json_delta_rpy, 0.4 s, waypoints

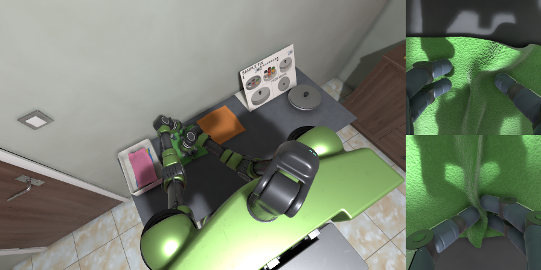R 534 43 799, 0 -1 -100, 0 -100 1, 3, tips 0 -2 144, 12 16 146, -12 21 146. L 697 41 807, 5 3 -100, -1 -100 -3, 46, tips 0 32 146, 12 -31 147, -12 -31 147. Base. Camera 25 100 1980, 44 -15 -89, -50 -86 -10

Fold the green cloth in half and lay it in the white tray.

{"right": {"position": {"x": -0.4, "y": -0.1, "z": -1.6}, "rotation": {"roll": 0.1, "pitch": 0.1, "yaw": 0.0}, "grip": 0.00, "thumb": {"thumb_x": 0.0, "thumb_y": 5.0, "thumb_z": -2.5}, "index": {"index_x": 0.0, "index_y": -6.4, "index_z": -1.9}, "middle": {"middle_x": 0.0, "middle_y": -4.7, "middle_z": -1.2}}, "left": {"position": {"x": 0.2, "y": -3.1, "z": 0.0}, "thumb": {"thumb_x": 0.0, "thumb_y": 0.8, "thumb_z": -0.1}, "index": {"index_x": 0.0, "index_y": -0.4, "index_z": 0.0}, "middle": {"middle_x": 0.0, "middle_y": -0.1, "middle_z": -0.1}}}
